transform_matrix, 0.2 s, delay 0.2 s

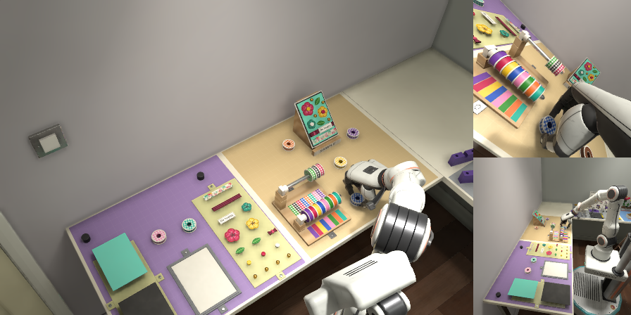R 449 -301 836, 2 -12 -99, 99 16 0, 23, tips 22 35 177, 21 96 178, 9 61 99, -14 57 89, -30 57 79. Base. Camera -205 461 2147, 58 -27 -77, -43 -90 0
matrix: -0.162 0.986 0.024 0.449 0.979 0.164 -0.123 -0.301 -0.126 0.004 -0.992 0.836; gripper: 0.023; thumb: 0.022 0.035 0.177; index: 0.021 0.096 0.178; middle: 0.009 0.061 0.099; ring: -0.014 0.057 0.089; little: -0.030 0.057 0.079
base: 0.000 0.000 0.000

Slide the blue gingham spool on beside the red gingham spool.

matrix: -0.159 0.987 -0.022 0.466 0.977 0.161 0.141 -0.303 0.143 0.001 -0.990 0.855; gripper: 0.008; thumb: 0.022 0.045 0.175; index: 0.023 0.087 0.176; middle: 0.009 0.061 0.094; ring: -0.014 0.058 0.083; little: -0.030 0.058 0.075
